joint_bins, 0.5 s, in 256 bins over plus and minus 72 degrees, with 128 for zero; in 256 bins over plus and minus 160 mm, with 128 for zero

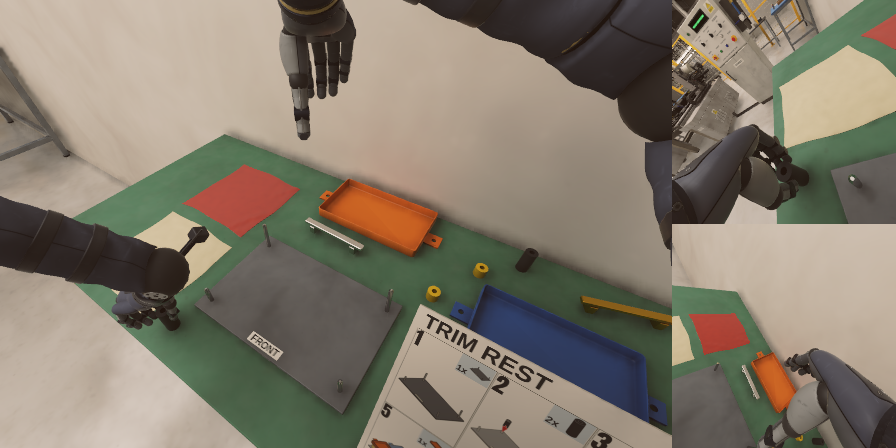R joints 113 7 -76 86 -105 101 -105, 522 60 439, 0 0 -100, 100 0 0, 96, tips 15 -12 123, 21 106 124, 4 106 125, -13 107 122, -28 104 102. L joints -67 134 26 120 59 -75 156, 427 368 53, 0 0 -100, -26 -97 0, 22, tips 15 -25 124, 21 -62 126, 4 -61 126, -12 -58 122, -28 -63 110. Torso joints 752. Base. Head 3 45. Camera 131 4 616, 71 4 -71, 5 -100 0

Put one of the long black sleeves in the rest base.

128 128 128 128 128 128 128 255 128 128 128 128 128 128 128 128 128 128 128 128 128 128 128 138 125 128 133 133 124 123 13 128 123 127 128 132 127 128 131 128 128 128 128 128 128 128 128 128 128 128 128 128
